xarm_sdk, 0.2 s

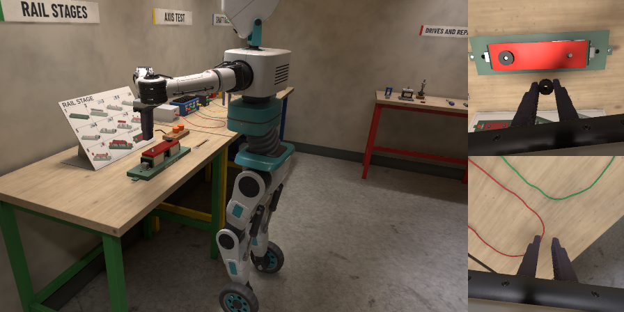R 404 -415 122, 0 0 -100, -77 -64 0, 22. L 399 311 119, 0 0 -100, -20 98 0, 29. Base. Camera -499 1332 588, 40 -83 -38, -89 -45 5
right.set_servo_cartesian([404.4, -414.5, 122.1, 179.9, 0.1, -50.5])
right.set_gripper_position(149)
left.set_servo_cartesian([399.4, 311.2, 118.9, -180.0, 0.3, -168.6])
left.set_gripper_position(191)
base.move(0.0, 0.0, 0.0)

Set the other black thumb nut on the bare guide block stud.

right.set_servo_cartesian([404.3, -414.4, 122.4, 179.9, 0.1, -50.5])
left.set_servo_cartesian([386.8, 320.4, 131.9, -180.2, -0.2, -146.6])
left.set_gripper_position(127)
